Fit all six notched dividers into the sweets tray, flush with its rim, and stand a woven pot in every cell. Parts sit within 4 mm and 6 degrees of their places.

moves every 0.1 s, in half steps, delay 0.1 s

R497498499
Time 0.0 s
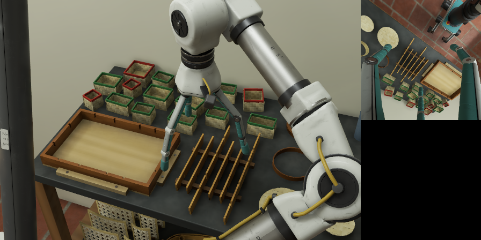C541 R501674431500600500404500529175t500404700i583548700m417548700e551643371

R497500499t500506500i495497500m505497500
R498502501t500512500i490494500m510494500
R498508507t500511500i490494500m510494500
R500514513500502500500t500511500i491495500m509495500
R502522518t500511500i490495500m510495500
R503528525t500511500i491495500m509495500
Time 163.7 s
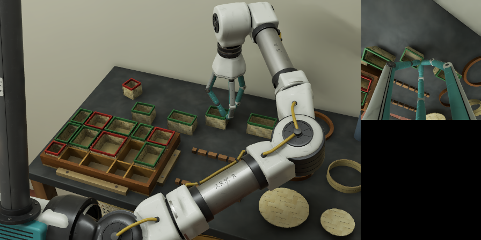C541 R521718502500600500592500461000t500492699i504503699m496503699e547667419

R497470497
R495444498
R494424496
R484422487
R473432474
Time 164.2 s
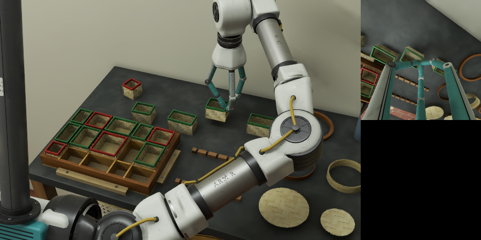C541 R521707502500600500592500461000t500492699i504503699m496503699e545663420

R452456450e502484478
R433476429e509490467
R415490408
R402496395
R397498389498500501500
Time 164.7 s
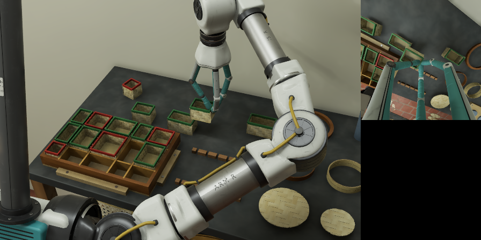C541 R506701486501600501592500462000t500492699i504503699m496503699e547661414

R395498389e509496467
R395498389
R395498387
R395498389
R402498395e498484488
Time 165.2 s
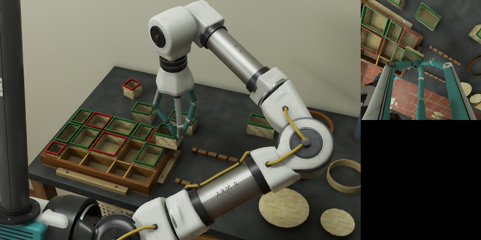C541 R484702463501600501592499462000t500492699i504503699m496503699e547659408

R416504410e495482491
R431510427
R454518451
R473520472
hold
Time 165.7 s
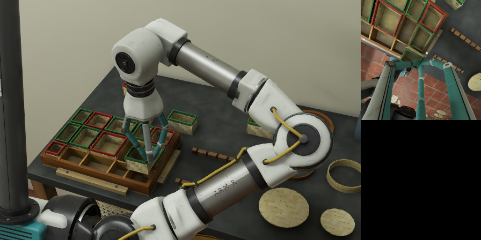C541 R471704448501600500592499462000t500492699i504503699m496503699e546655408

hold
hold
R497498499
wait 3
R497506499501498502500
R499514498501498504500
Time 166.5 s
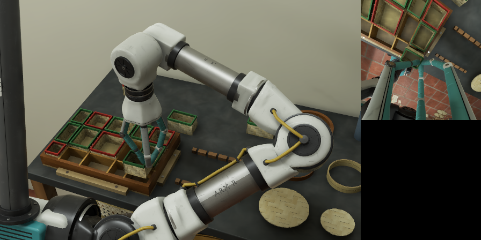C541 R471705448500600500592500462000t500492699i504503699m496503699e546656408

R499522498
R497524499
R496528500
R497530499
R497532499
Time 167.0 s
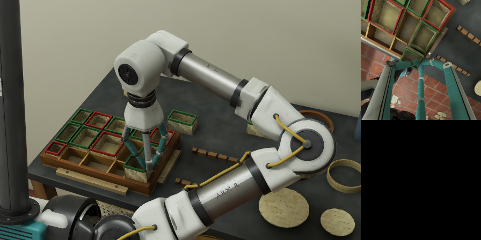C541 R470711448498600500593502462000t500492699i504503699m496503699e548659408

R497528499
R497520497
R497512499
hold
R497500499502498499500
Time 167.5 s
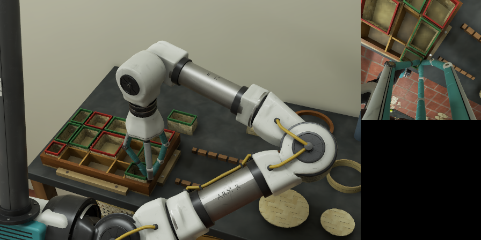C541 R471716448498600500593502462000t500492699i504503699m496503699e549661408

R497498499
hold
R497498499500500500500
Rt500510497i488493495m512493495
Rt500503499i496497498m504498498
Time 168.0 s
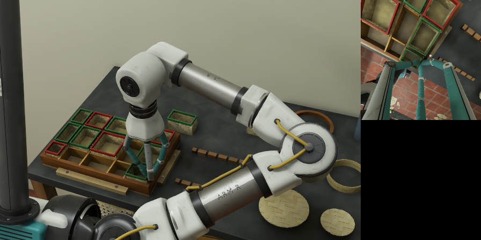C541 R471716448498600501593502463000t500492699i504503699m496503699e549661408

R497500499t500499500i501500500m499500500
R497498499t500499500i501501500m499500500
R497496499t500499500i501501500m499501500e503502490
R497484499t500498500i502501500m498501500e499496492
R497470499t500496500i503501500m496502500e500492489
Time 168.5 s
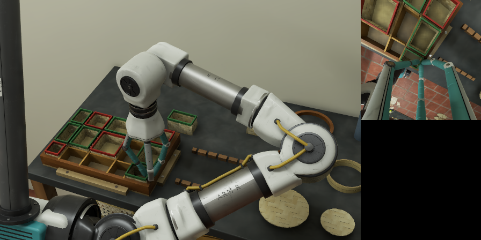C541 R471716448498600501593502463005t500489699i507505699m494505699e549661407

R508458504i503502500
R524454513t500499500i504502500m496502500
R553466529m497501500
R580482543
R606494557499502498500
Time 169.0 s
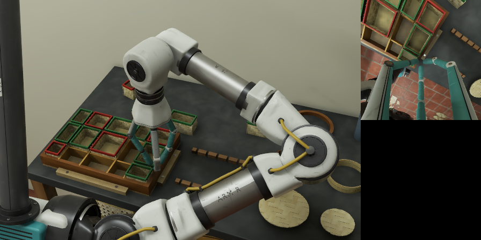C541 R479708452498600501593502463014t500487699i511507699m489507699e550662404

R625498567e522542462
R633498573t500499500
R638498573
R638498573
R638498573
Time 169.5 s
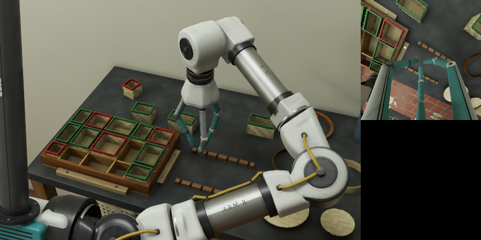C541 R507708467498600500593502462015t500486699i512507699m488507699e553670398

R638498573500500496500e501510508
R638498573e497500516
R636496574e493494528
R631496573e493496532
R617502564e492498537
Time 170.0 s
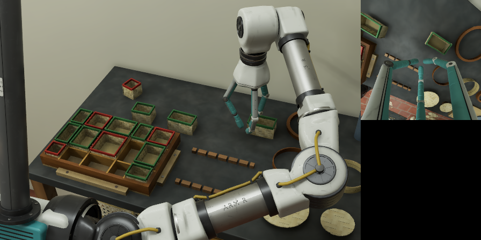C541 R538709483498600499593501462015t500486699i512507699m488507699e553670402

R597510554502502495500e493498532
R565516538
R538518522
R515514512
R504506505
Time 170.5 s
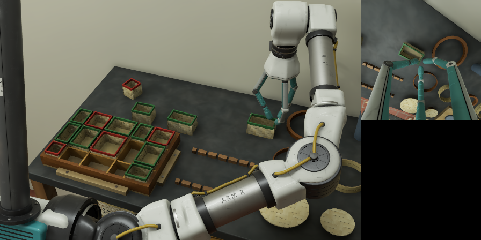C541 R553712491500600500592500461015t500486699i512507699m488507699e552670407

hold
hold
hold
hold
R497510497
R495520498t500503500i498499500m502499500
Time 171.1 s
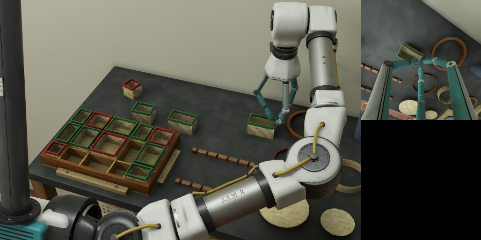C541 R553713491500600500592500461015t500486699i512507699m488507699e552670407

R495526498t500505500i497497500m504498500
R495522498t500505500i497498500m504498500
R497514497t500505500i496498500m504498500
Rt500505500i496498500m504497500
Rt500499500
